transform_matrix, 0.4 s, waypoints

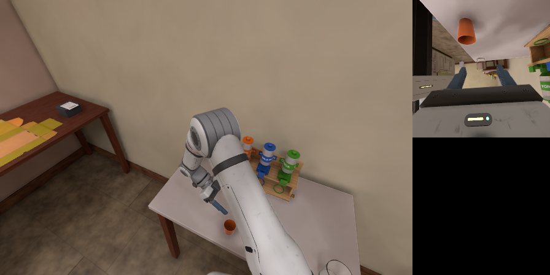R 429 153 146, -27 -78 -56, 95 -33 0, 71. Base. Camera 7 166 856, 75 14 -65, 19 -98 0
matrix: 0.182 0.945 -0.271 0.429 0.531 -0.327 -0.782 0.153 -0.828 -0.001 -0.561 0.146; gripper: 0.071
base: 0.000 0.000 0.000

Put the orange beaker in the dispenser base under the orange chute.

matrix: -0.031 0.997 0.064 0.382 0.335 0.071 -0.940 0.196 -0.942 -0.008 -0.336 0.060
